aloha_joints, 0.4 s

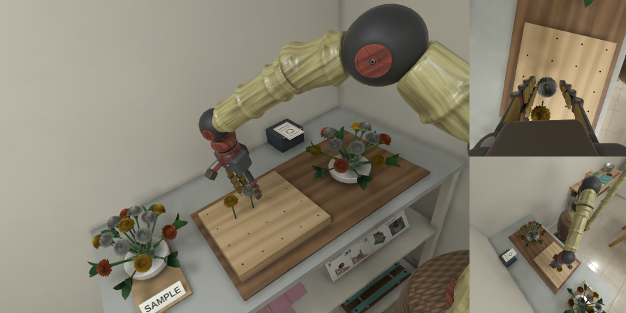R joints -44 20 23 80 -13 60 108, 520 390 128, 11 -17 -98, -85 -53 0, 55. Torso joints 118. Base. Camera -161 455 761, 81 -5 -59, -21 -96 -20
[-0.761, 0.347, 0.406, 1.395, -0.234, 1.042, 1.893, 0.41, 0.118, 0.000, 0.000, 0.000]

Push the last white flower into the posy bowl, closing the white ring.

[-0.762, 0.349, 0.405, 1.393, -0.234, 1.045, 1.893, 0.26, 0.118, 0.000, 0.000, 0.000]
